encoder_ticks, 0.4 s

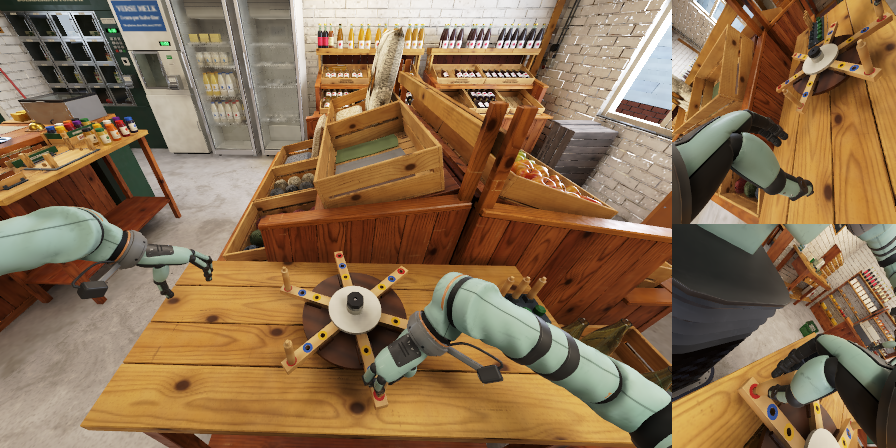R joints 38 46 -37 129 115 -94 -11, 301 -78 943, 2 8 -100, -34 94 7, 9, tips 10 27 105, 18 47 105, 4 49 106. L joints 75 96 -78 113 125 -46 -14, 452 304 1012, 0 0 -100, -63 77 0, 58, tips 13 -3 105, 18 -75 105, 3 -75 105. Torso joints 272. Base. Head 1 32. Camera 133 2 1413, 79 1 -61, 1 -100 0
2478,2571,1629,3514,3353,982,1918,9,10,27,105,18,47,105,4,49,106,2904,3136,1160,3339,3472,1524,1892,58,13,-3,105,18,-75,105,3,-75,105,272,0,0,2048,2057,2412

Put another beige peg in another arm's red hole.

2469,2569,1627,3511,3345,984,1910,0,14,45,99,18,45,104,4,45,104,2904,3136,1160,3339,3472,1524,1893,59,13,-4,105,17,-75,105,3,-74,106,272,0,0,2048,2057,2412
